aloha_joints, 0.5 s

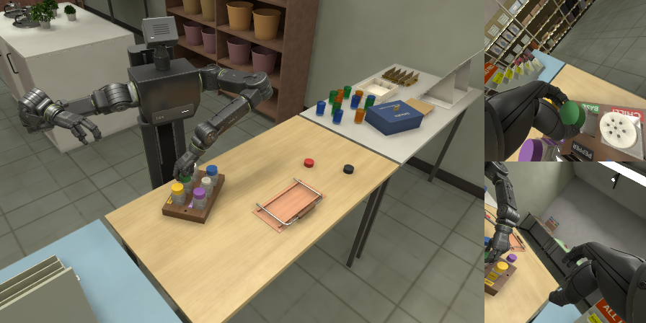R joints 139 104 -101 116 122 -64 -21, 400 -364 353, 39 32 -87, 67 55 50, 55, tips 12 6 104, 20 73 105, 5 73 105, -8 34 55, -18 33 50. L joints 104 20 -113 106 105 -32 -10, 425 -77 105, 0 -1 -100, -5 100 -1, 36, tips 13 -13 104, 20 -63 105, 5 -62 104, -9 -36 47, -18 -35 43. Torso joints 656. Base. Camera 1409 -393 970, -68 40 -61, 49 87 2
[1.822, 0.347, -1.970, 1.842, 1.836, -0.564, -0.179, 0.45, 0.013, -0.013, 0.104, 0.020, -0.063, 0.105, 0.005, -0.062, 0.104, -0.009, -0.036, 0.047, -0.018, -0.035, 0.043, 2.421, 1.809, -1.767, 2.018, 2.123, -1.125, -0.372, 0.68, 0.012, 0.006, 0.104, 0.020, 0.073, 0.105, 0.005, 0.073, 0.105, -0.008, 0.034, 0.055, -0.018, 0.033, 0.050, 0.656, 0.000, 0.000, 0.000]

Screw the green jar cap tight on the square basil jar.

[1.624, 0.318, -1.758, 1.637, 2.090, -0.916, -0.857, 0.28, 0.010, -0.028, 0.102, 0.019, -0.053, 0.104, 0.006, -0.058, 0.104, -0.009, -0.036, 0.047, -0.018, -0.036, 0.043, 2.421, 1.806, -1.767, 2.016, 2.123, -1.125, -0.371, 0.67, 0.012, 0.006, 0.104, 0.020, 0.073, 0.105, 0.005, 0.074, 0.105, -0.008, 0.034, 0.054, -0.018, 0.033, 0.050, 0.655, 0.000, 0.000, 0.000]
